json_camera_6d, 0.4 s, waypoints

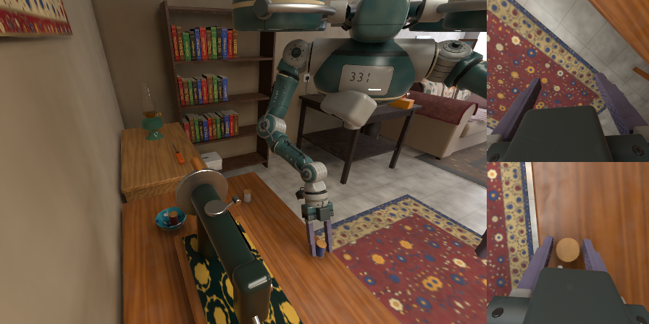R 227 257 673, 12 99 6, -97 13 -22, 42. L 511 182 437, 0 87 48, -94 -17 30, 80. Camera 577, 0 -87 -48
{"right": {"position": [0.227, 0.257, 0.673], "rotation": [0.229, 0.035, -0.973, -0.966, 0.127, -0.223], "gripper": 0.042}, "left": {"position": [0.511, 0.182, 0.437], "rotation": [-0.343, 0.454, -0.822, -0.939, -0.167, 0.299], "gripper": 0.080}}

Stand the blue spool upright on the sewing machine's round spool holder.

{"right": {"position": [0.227, 0.256, 0.674], "rotation": [0.229, 0.035, -0.973, -0.967, 0.127, -0.223], "gripper": 0.000}, "left": {"position": [0.511, 0.182, 0.437], "rotation": [-0.343, 0.454, -0.822, -0.939, -0.167, 0.299], "gripper": 0.080}}
